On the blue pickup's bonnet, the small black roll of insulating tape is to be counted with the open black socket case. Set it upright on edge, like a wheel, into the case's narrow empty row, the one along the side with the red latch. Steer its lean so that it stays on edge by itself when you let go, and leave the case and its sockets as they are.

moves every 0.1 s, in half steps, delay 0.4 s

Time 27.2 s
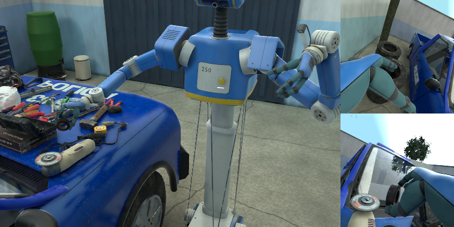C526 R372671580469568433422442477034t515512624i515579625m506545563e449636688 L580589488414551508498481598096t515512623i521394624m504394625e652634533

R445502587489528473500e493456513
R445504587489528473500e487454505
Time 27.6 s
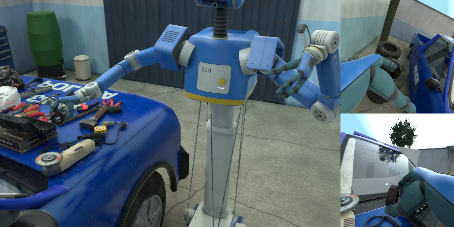C526 R361671598470567433410457497034t515512624i515579625m506545563e449629693 L580589489414551508498481598096t515512623i521394624m504394625e652634533

R441512578489526475500e473448484
R441512569489524475500
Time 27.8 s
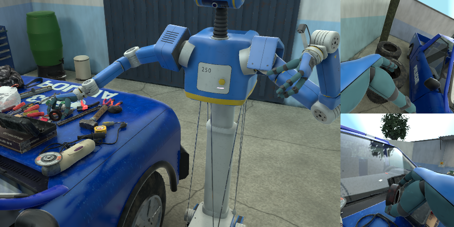C526 R355672606470568433406466508034t515512624i515579625m506545563e448624694 L580588489414551508498481598096t515512623i521394624m504394625e652634533

R441512559490524478500
R442512545492522480500
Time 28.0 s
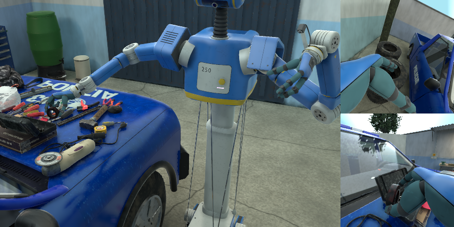C526 R350673613470568433405473515034t515512624i515579625m506545563e447622694 L580588489414551508498481598096t515512623i521394624m504394625e652634533

R446514534493518484500
R450512522496510491500
